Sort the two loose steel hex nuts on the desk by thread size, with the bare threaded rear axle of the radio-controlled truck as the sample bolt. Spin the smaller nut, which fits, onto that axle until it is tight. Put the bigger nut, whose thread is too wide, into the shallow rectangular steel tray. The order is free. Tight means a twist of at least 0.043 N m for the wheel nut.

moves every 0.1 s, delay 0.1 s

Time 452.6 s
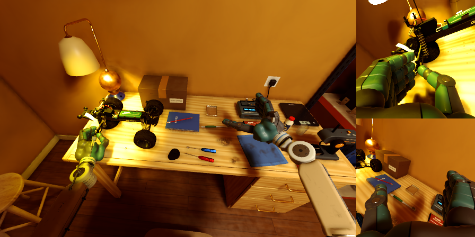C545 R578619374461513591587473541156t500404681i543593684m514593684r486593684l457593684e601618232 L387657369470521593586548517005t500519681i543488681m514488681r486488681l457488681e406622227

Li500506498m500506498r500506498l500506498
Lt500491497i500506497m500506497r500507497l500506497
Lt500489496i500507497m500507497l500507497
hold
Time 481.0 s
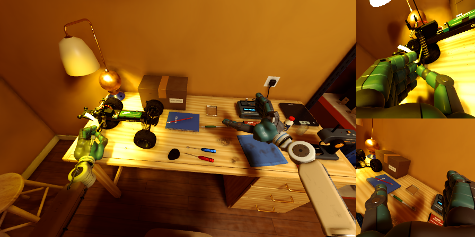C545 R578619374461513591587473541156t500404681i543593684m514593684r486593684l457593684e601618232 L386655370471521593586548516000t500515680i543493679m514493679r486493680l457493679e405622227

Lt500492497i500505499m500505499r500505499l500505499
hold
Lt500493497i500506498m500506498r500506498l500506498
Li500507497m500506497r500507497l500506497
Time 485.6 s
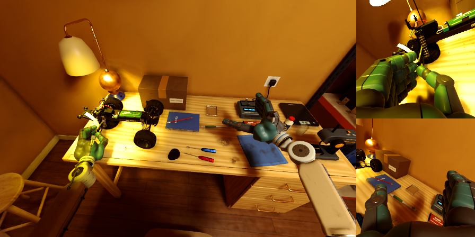C545 R578619374461513591587473541156t500404681i543593684m514593684r486593684l457593684e601618232 L387655369471521593586548516000t500516680i543492680m514492680r486492680l457492680e405622227

Lt500504499i500497500m500497500r500497500l500497500
Lt500504499i500497500m500497500r500497500l500497500
Lt500505499i500496500m500496500r500496500l500496500
L500498499t500506500i500496500m500496500r500496500l500496500
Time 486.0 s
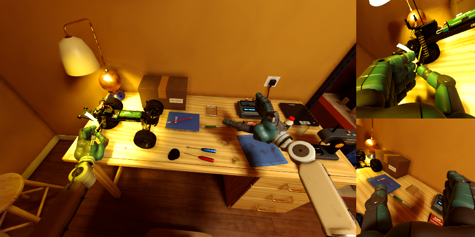C545 R578619374461513591587473541156t500404681i543593684m514593684r486593684l457593684e601618232 L387655369471521593586548516003t500518679i543489680m514489680r486489680l457489680e406622227

Lt500504501i500495501m500495501r500495501l500495501
Li500497502m500497502r500497502l500497502
Li500499501m500499501r500499501l500499501
Lt500500501i500500501m500500501r500500501l500500501
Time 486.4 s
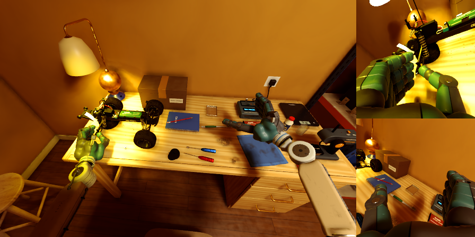C545 R578619374461513591587473541156t500404681i543593684m514593684r486593684l457593684e601618232 L387655369470521593586548517013t500523679i543484682m514484682r486484682l457484682e406622227

Li500500501m500500501r500500501l500500501
hold
Li500499501m500499501r500499501l500499501
Li500499501m500499501r500499501l500499501
L500499499
L500501499
L500504499
hold
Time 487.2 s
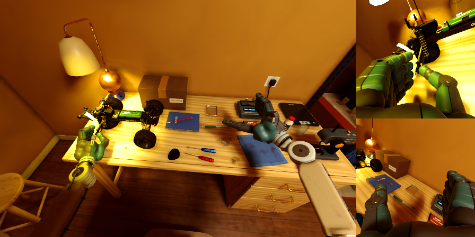C545 R578619374461513591587473541156t500404681i543593684m514593684r486593684l457593684e601618232 L387656369470521593586548517014t500523680i543482683m514482683r486482683l457482683e406622227

hold
hold
Lt500494500i500507497m500507497r500507497l500507497
hold
Lt500494500i500507497m500507497r500507497l500507497
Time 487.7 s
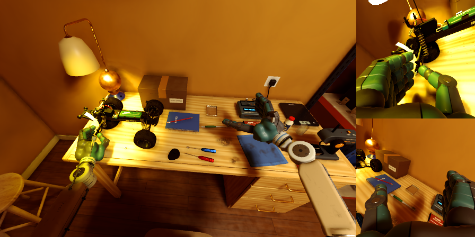C545 R578619374461513591587473541156t500404681i543593684m514593684r486593684l457593684e601618232 L387657369470521593586548517009t500521680i543486682m514486682r486486682l457486682e406622227

Lt500494500i500506498m500506498r500506498l500506498
Lt500494499i500506498m500506498r500506498l500506498
Lt500493499
Lt500492498i500506498m500506498r500506498l500506498
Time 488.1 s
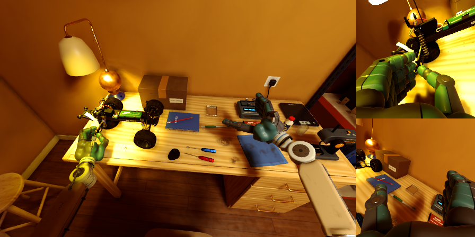C545 R578619374461513591587473541156t500404681i543593684m514593684r486593684l457593684e601618232 L387657369471521593586548517004t500519681i543490681m514490681r486489681l457490681e406622227

Lt500491497
Lt500489496i500506498m500506498r500506498l500506498
Li500507497m500507497r500507497l500507497
Lt500488496
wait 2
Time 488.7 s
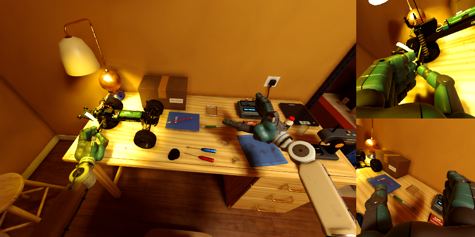C545 R578619374461513591587473541156t500404681i543593684m514593684r486593684l457593684e601618232 L387657369471521593586548516002t500518681i543490681m514490681r486490681l457490681e406622227

hold
L501498500
L501497500
L501496500
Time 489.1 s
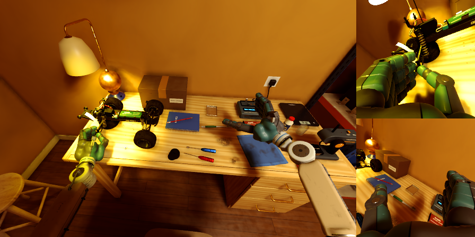C545 R578619374461513591587473541156t500404681i543593684m514593684r486593684l457593684e601618232 L387657369471521593586548516002t500518681i543490681m514490681r486490681l457490681e406622227

L500496500t500489496i500507497m500507497r500507497l500507497
L500496500
Lt500490496i500507497m500507497r500507497l500507497
hold
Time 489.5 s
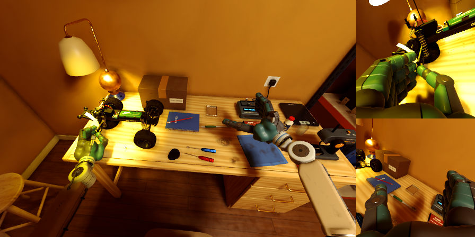C545 R578619374461513591587473541156t500404681i543593684m514593684r486593684l457593684e601618232 L387656369471521593586548516000t500517681i543492680m514492680r486491680l457492680e405622227

Lt500490496i500507497r500507497
L501498500m500507497l500507497
hold
Lt500501498i500497500m500497500r500497500l500497500
Lt500504499
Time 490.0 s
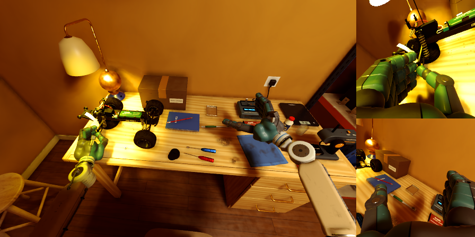C545 R578619374461513591587473541156t500404681i543593684m514593684r486593684l457593684e601618232 L387655369471521593586548516000t500516680i543492680m514492680r486492680l457492680e405622227

Lt500504499
L500498499t500505499i500496500m500496500r500496500l500496500
Lt500506500i500496500m500496500r500496500l500496500
Lt500504501i500495501m500495501r500495501l500495501
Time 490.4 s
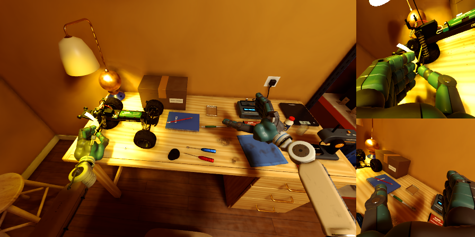C545 R578619374461513591587473541156t500404681i543593684m514593684r486593684l457593684e601618232 L387655369471521593586548517007t500520679i543488680m514488680r486488680l457488680e406622227

Lt500502501i500496502m500496502r500496502l500496502
Lt500500501i500498501m500498501r500498501l500498501
Li500499501m500499501r500499501l500499501
Li500500501m500500501r500500501l500500501
hold
Li500499501m500499501r500499501l500499501
Lr500499501
L500499499
L500501499
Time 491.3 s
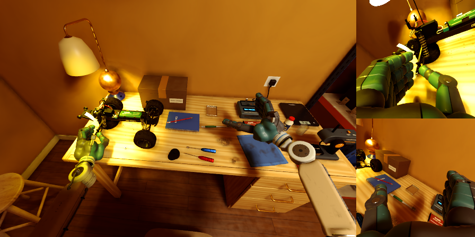C545 R578619374461513591587473541156t500404681i543593684m514593684r486593684l457593684e601618232 L387655369470521593586548517014t500523680i543483683m514483683r486483683l457483683e405622227

L500502499
L501501499
hold
L500499499
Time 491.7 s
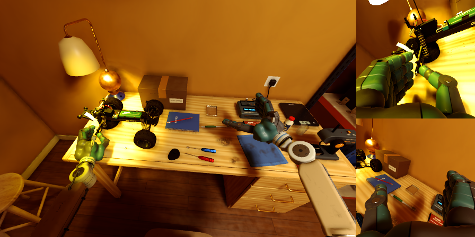C545 R578619374461513591587473541156t500404681i543593684m514593684r486593684l457593684e601618232 L387656369470521593586548517014t500523680i543483683m514483683r486483683l457483683e406622227

hold
Lt500488499i500510497m500510497r500510497l500510497
Li500512495m500512495r500512495l500512495
Li500512495m500512495r500512495l500512495
Lt500488497i500511495m500511495r500511495l500511495
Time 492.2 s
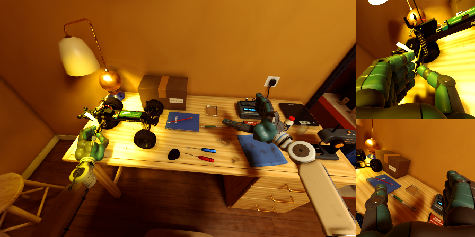C545 R578619374461513591587473541156t500404681i543593684m514593684r486593684l457593684e601618232 L387657369470521593586548517003t500518680i543489681m514489681r486489681l457489681e406622227

Lt500485495i500511495m500511495r500511495l500511495
Lt500483494i500511495m500511495r500511495l500511495
Lt500481492i500511495m500511495r500511495l500511495
Lt500481491
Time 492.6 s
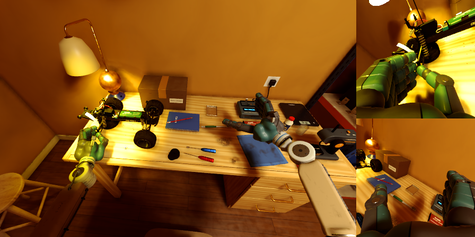C545 R578619374461513591587473541156t500404681i543593684m514593684r486593684l457593684e601618232 L387656370471520593586548516000t500516681i543492680m514492680r486491680l457492680e406622228

Lt500481491r500511495
Lt500482491i500511494m500511494l500511494
Lr500511494
hold
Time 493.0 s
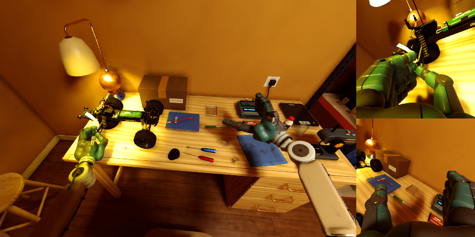C545 R578619374461513591587473541156t500404681i543593684m514593684r486593684l457593684e601618233 L387656370471520594586549516000t500512679i543492680m514492680r486492680l457492680e405622228

Lt500487494
Li500511494m500511494l500511494
hold
L500502500r500511494
L500501500t500486494
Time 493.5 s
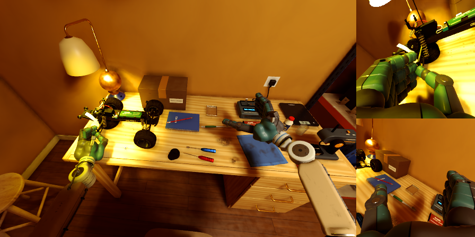C545 R578619374461513591587473541156t500404681i543593684m514593684r486593684l457593684e601618233 L387656370471520594586549516000t500513679i543493679m514493679r486493679l457493679e405622228

L501500500t500488495
L501500500
L501499500t500488495
L501498500
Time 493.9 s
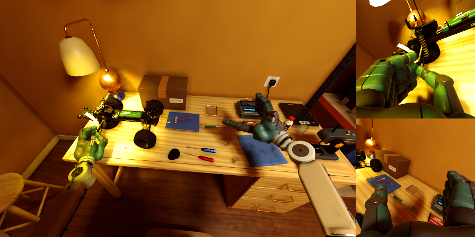C545 R578619374461513591587473541156t500404681i543593684m514593684r486593684l457593684e601618232 L386655370471521593586549516000t500513679i543493679m514493679r486493679l457493679e405622228

Lr500510495
Li500510496m500509496l500509496
Li500509497r500509497
Lm500508498l500508498
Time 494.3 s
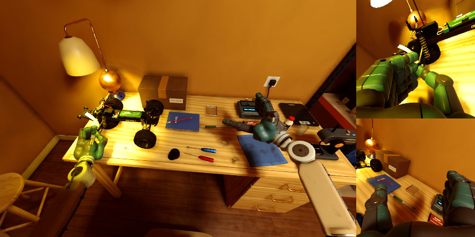C545 R578619374461513591587473541156t500404681i543593684m514593684r486593684l457593684e601618232 L386654370471520593586549516000t500512679i543496677m514496677r486496677l457496677e405622228

Li500507498m500507498r500507498l500507498
Lr500508498
Lt500487494i500504500m500504500r500504500l500504500
Lt500505500i500488505m500488505r500488505l500488505
Lt500508501
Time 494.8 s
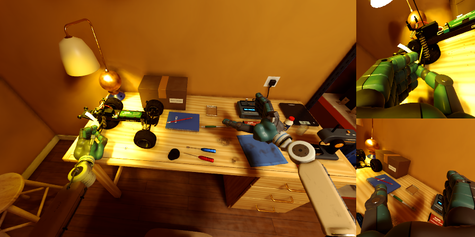C545 R578619374461513591587473541156t500404681i543593684m514593684r486593684l457593684e601618232 L386654370470520593586549517000t500512679i543496680m514496680r486495680l457496680e405622228

Lt500512501i500488504m500488504r500488504l500488504
Lt500513502i500491502m500491502r500491502l500491502
Lt500514502i500495500m500495500r500495500l500495500
Lt500506501i500499499m500499499r500499499l500499499
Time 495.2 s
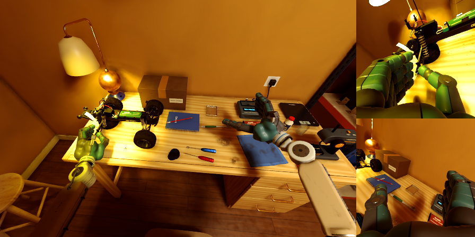C545 R578619374461513591587473541156t500404681i543593684m514593684r486593684l457593684e601618232 L387655369470521593586548517015t500522680i543482684m514482684r486482684l457482684e406622227

Lt500500501
Lt500497500i500502500m500502500r500502500l500502500
hold
Lt500497499
hold
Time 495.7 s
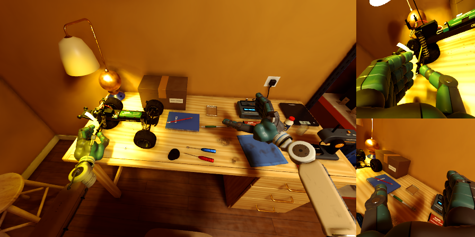C545 R578619374461513591587473541156t500404681i543593684m514593684r486593684l457593684e601618232 L387655369470521593586548517015t500524681i543483683m514483683r486483683l457483683e405622227

hold
L500501499t500499500
L500504499
hold
hold
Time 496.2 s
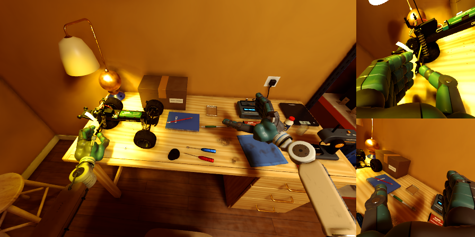C545 R578619374461513591587473541156t500404681i543593684m514593684r486593684l457593684e601618232 L387657369470521593586548517014t500523680i543483683m514483683r486483683l457483683e406622227

L500499499
hold
Lt500488499i500512496m500512496r500512496l500512496
Li500514495m500514495r500514495l500514495
Li500513494m500513494r500513494l500513494
Lt500486497i500513494m500513494r500513494l500513494
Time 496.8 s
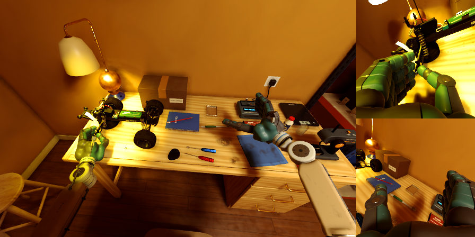C545 R578619374461513591587473541156t500404681i543593684m514593684r486593684l457593684e601618232 L387657369470521593586548517003t500518681i543490681m514490681r486490681l457490681e406622227

Lt500482495i500513494m500513494r500513494l500513494
Lt500480492i500513493m500513493r500513493l500513493
Lt500478490i500513494m500513494r500513494l500513494
Li500513493m500513493r500513493l500513493
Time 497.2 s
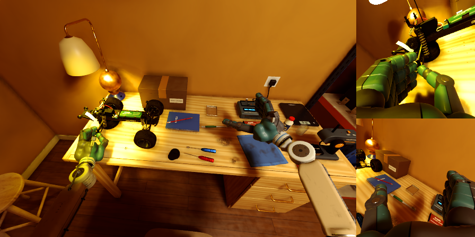C545 R578619374461513591587473541156t500404681i543593684m514593684r486593684l457593684e601618232 L386657369471521593586548516000t500519682i543493680m514493680r486493680l457493680e406622227

Lt500478490
Lt500481492
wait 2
L502497501
L502496501
hold
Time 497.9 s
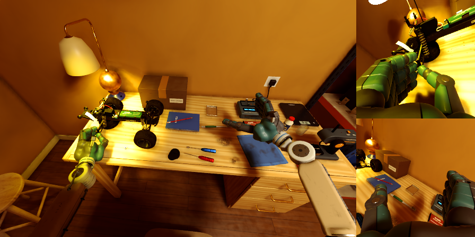C545 R578619374461513591587473541156t500404681i543593684m514593684r486593684l457593684e601618232 L386657369471521593586548516000t500519682i543494679m514494679r486493680l457494679e406622227

L502495501
L503494501
L503494501i500513493m500513493r500513493l500513493
hold
